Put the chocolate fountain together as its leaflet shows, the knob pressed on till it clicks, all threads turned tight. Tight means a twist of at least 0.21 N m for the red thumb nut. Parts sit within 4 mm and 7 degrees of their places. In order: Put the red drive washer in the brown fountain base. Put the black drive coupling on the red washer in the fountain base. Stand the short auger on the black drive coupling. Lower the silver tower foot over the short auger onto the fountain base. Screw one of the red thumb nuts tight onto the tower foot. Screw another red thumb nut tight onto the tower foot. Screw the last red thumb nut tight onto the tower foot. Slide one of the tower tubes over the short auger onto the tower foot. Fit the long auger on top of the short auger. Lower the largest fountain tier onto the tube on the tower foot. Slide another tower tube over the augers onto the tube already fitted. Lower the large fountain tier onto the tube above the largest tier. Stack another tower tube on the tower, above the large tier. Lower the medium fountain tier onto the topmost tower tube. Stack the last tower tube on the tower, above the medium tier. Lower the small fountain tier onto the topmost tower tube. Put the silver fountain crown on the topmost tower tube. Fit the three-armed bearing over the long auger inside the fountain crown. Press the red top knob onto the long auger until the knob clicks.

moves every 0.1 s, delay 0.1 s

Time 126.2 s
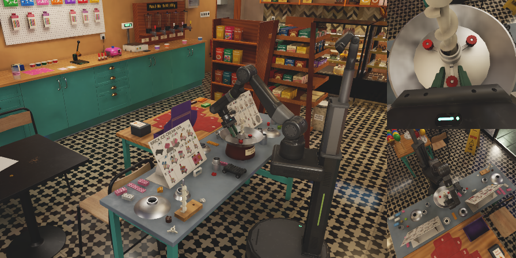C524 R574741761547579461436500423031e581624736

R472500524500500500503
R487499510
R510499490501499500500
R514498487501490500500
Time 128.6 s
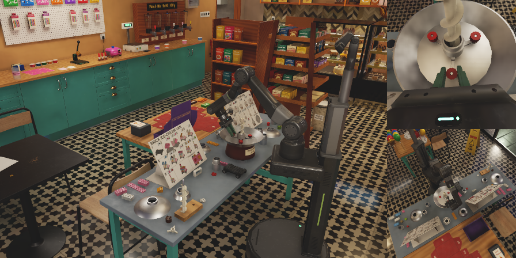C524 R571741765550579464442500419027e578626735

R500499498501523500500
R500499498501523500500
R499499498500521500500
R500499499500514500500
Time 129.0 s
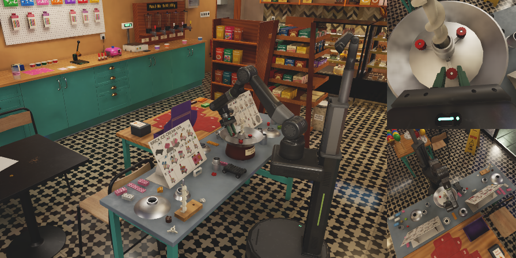C524 R570741764535579450418500443027e583626740

hold
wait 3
R501499499500501500510
R501499499500501500507
hold
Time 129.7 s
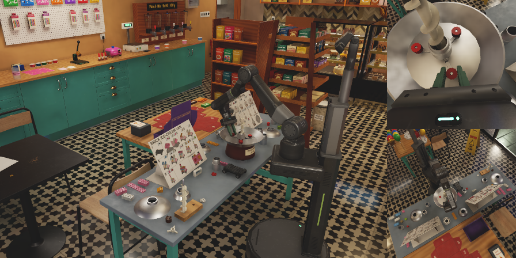C524 R570741764531579447414500449027e584625742

hold
hold
hold
R501500499500492500500
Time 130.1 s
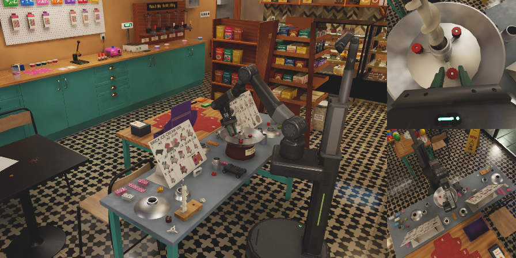C524 R570741764531579447413500450034e585625742

R502500500500477500500
R502499500501467500500
R502499501501465500500
R503499501500464500500
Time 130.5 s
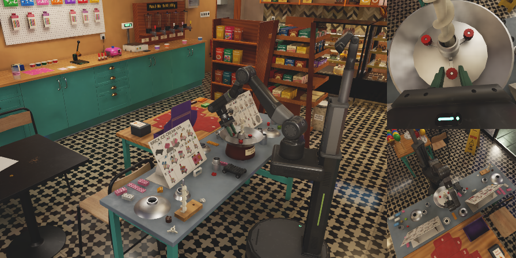C524 R570741764548579462437500422034e580626738

R503500502500464500500
R501499501500473500500
R500499500500487500500
hold
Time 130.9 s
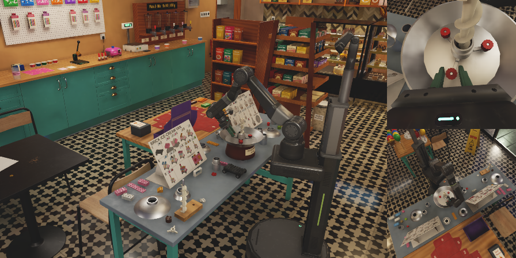C524 R571741765560579486478500402034e575624729

hold
hold
R501499499500501500466
hold
hold
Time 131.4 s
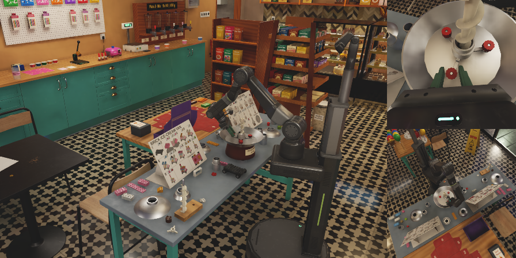C524 R571741765560579486478500403034e575624729

hold
hold
hold
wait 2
R501499498501510500500
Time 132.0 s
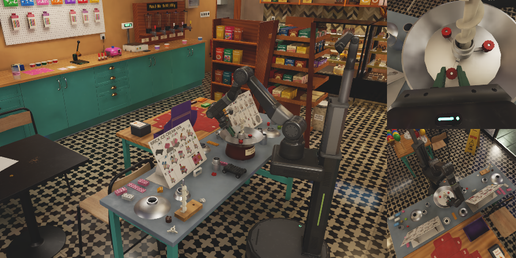C524 R571741765560579486477500403026e575624729

R500499497501521500500
R500499497500526500500
R500499497500526500500
R500499497500526500500
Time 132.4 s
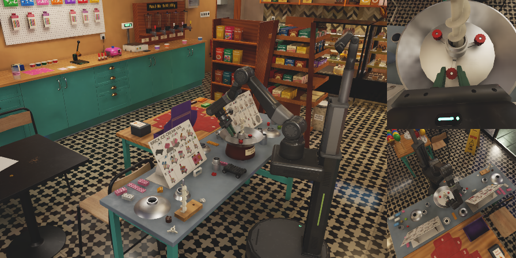C524 R571741765554579470452500412027e577625733

R500499497500527500500
R499499497500528500500
R498499498500527500500
R499499499500527500500
